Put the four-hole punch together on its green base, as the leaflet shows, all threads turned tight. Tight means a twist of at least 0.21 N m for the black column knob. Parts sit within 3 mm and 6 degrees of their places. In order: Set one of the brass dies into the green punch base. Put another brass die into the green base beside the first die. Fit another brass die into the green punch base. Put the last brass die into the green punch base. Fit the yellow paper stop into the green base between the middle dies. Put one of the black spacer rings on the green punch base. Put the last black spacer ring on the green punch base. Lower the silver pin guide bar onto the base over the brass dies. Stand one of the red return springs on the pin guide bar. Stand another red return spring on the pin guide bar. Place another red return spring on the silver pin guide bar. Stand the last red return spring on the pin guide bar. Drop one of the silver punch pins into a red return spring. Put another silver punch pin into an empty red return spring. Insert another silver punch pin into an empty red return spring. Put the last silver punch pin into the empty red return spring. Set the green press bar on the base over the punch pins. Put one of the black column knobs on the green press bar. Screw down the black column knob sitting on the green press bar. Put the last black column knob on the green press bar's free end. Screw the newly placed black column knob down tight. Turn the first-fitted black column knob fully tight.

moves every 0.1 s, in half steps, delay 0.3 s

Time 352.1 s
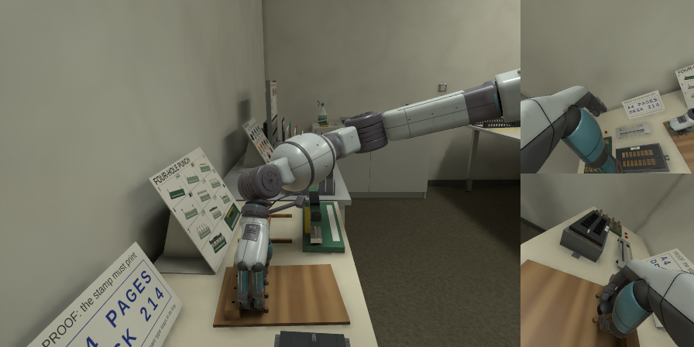C515 R496615409500600500471500404022t520535653i534578655m509576654e583541508 L529474352500600500598500521119t522514652i530370654m506370654e611473272

hold
hold
R502480504
R505458513500502500500e503474520
R514442541500510500500e518460551
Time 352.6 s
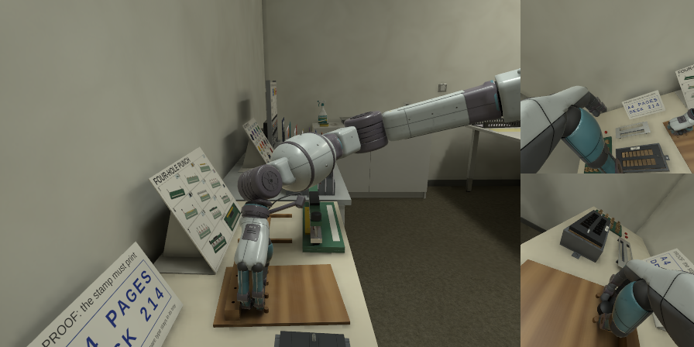C515 R496615409500600500471500404022t520535653i533578655m509577654e583541508 L529474352500600500598500521119t522514652i530370654m506370654e611473272

R525444569500516500500e534460577
R533452593500522500500e550468592
R536460598500524500500t501507499i500495499m500497499e557470594
R533464601499524499500t501508498m500496498e561468589
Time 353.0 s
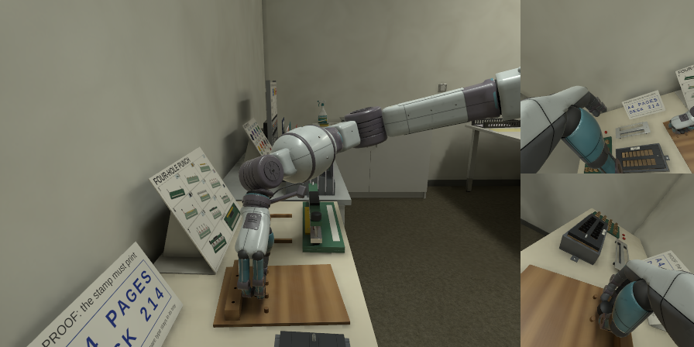C515 R496609411500600500470500405022t521535653i533578655m509577654e584537513 L529474351500600500598500521119t522514652i530370654m506370654e611472271

R536470601499524499500
R535472603500524500500i499495498
R535474603501524499500
R536478604500524497500m500497499e574474568
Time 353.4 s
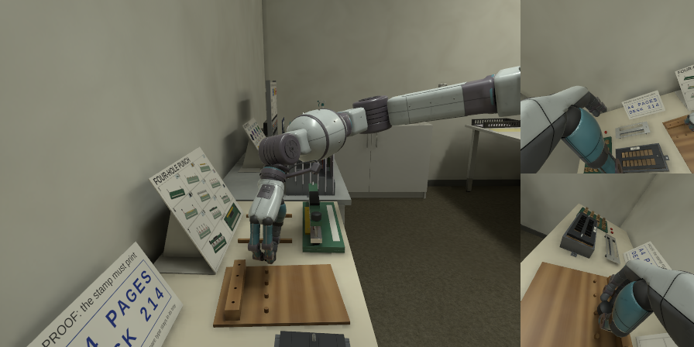C515 R504599433499600500453500412022t521535653i534578655m509576654e596530533 L529474352500600500598500521119t522514652i530370654m506370654e611473272

R536480604499524499500e576472565
R536480604500524500500e576472559
R536482604501526499500
R535480605501526499500
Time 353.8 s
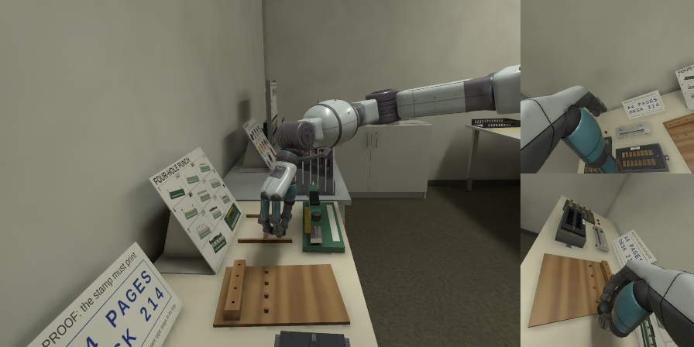C515 R512593454499600500438500422021t521535653i534578654m509576654e612525549 L529474351500600500598500521119t522514652i530370654m506370654e611473271

R536484604499524499500
R536484604499524499500t501507499i499496499m500498499
R535486605501526499500t501506499i499497499
R535486605501526499500
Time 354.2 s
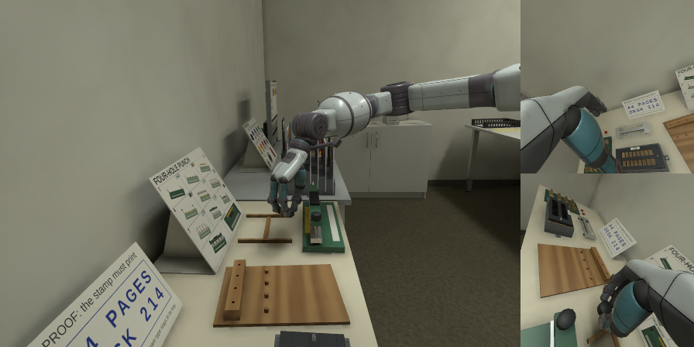C515 R520589477499600500424500435021t521535653i534578654m509576654e629520561 L529474352500600500598500521119t522514652i530370654m506370654e611473272

R536486604500526500500
R536486604500524500500
R536490604500524500500
R536492607501526499500
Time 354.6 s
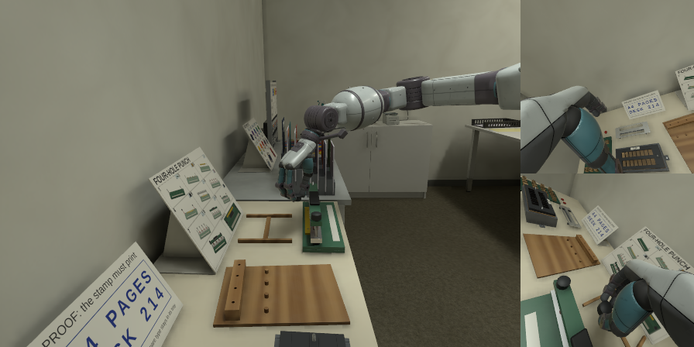C515 R528586499500600500413500450022t521535653i534578654m509576654e647516569 L529474352500600500598500521119t522514652i530370654m506370654e611473272

R536492607501526499500
R535492605500526500500
R536496604500526500500
R535500603500524500500e560486507
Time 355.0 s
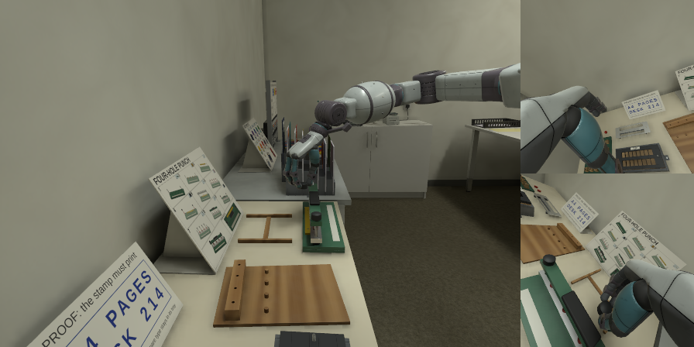C515 R536583521500600500406500467022t521535653i534578654m509576654e664511574 L529474352500600500598500521119t522514652i530370654m506370654e611473272

R533506596501522499500e551492505
R523516569501516499500
R512524539500510500500
R506522514
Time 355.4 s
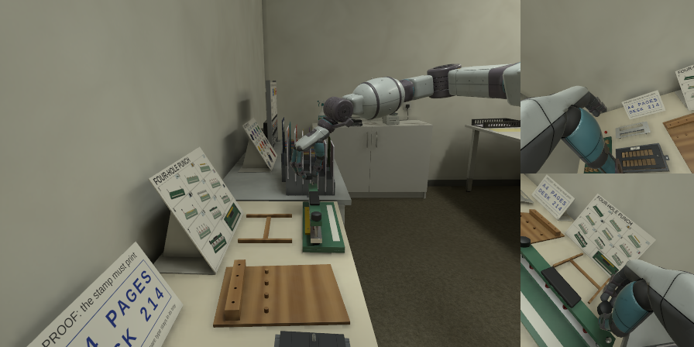C515 R543582543500600500401500485022t521535653i534578654m509576654e678506575 L529474352500600500598500521119t522514652i530370654m506370654e611473272

hold
R500500500503500500500
hold
hold
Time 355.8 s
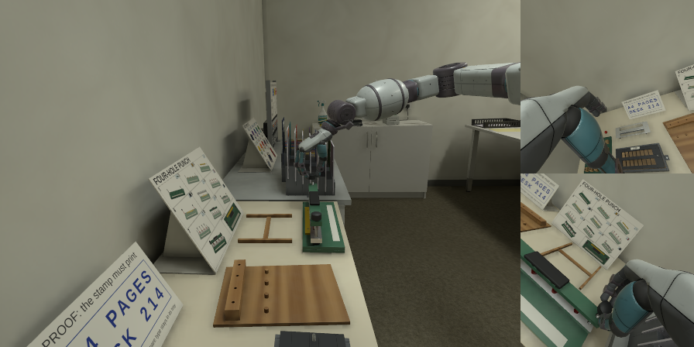C515 R547586553500600499400500493022t521535653i534578654m509576654e682506576 L529474352500600500598500521119t522514652i530370654m506370654e611473272

hold
R503504500
R506506500
R507506501
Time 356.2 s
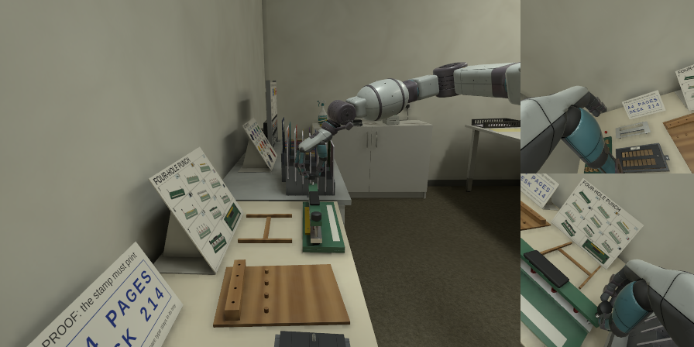C515 R547586553500600501400500493022t521535653i534578654m509576654e682506576 L529474352500600500598500521119t522514652i530370654m506370654e611473272

R506506500
R504510498
R501510499
R500510500
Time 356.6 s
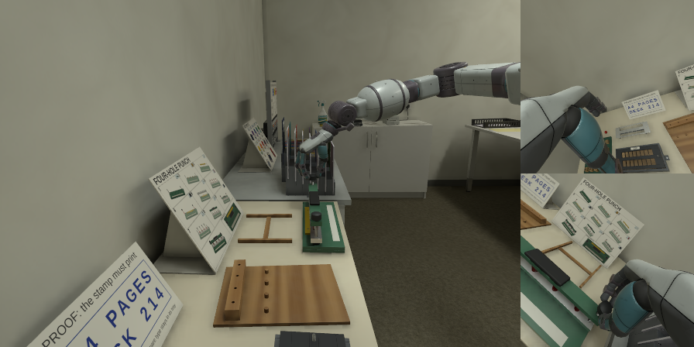C515 R548587553500600501400500493022t521535653i534578654m509576654e683506576 L529474352500600500598500521119t522514652i530370654m506370654e611473272

R500508500
R500508500
R500508500
R501508501
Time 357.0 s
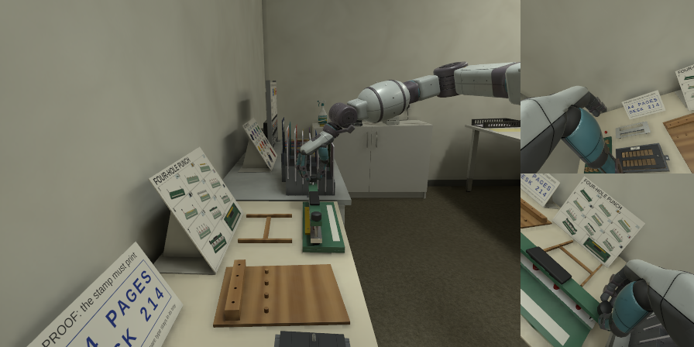C515 R548589553500600501400500493022t521535653i534578654m509576654e683506576 L529474352500600500598500521119t522514652i530370654m506370654e611473272

R500506500
hold
hold
R500502500499524499500t501507499
